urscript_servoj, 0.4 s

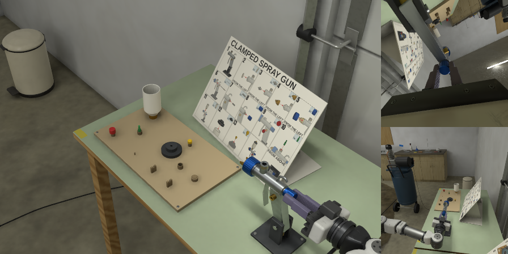R joints -18 79 89 43 7 -100 -83, 983 169 167, 26 96 0, -93 26 25, 23. Torso joints 632. Base. Camera 229 -56 1030, 63 43 -65, 56 -83 -1
servoj([-0.3157, 1.3862, 1.5475, 0.7564, 0.1186, -1.7483, -1.4413])
rq_move(202)
set_torso([0.632])
set_base([0.000, 0.000, 0.0000])

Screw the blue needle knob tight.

servoj([-0.3026, 1.4530, 1.7160, 0.7387, -0.0625, -1.7435, -0.6041])
rq_move(223)
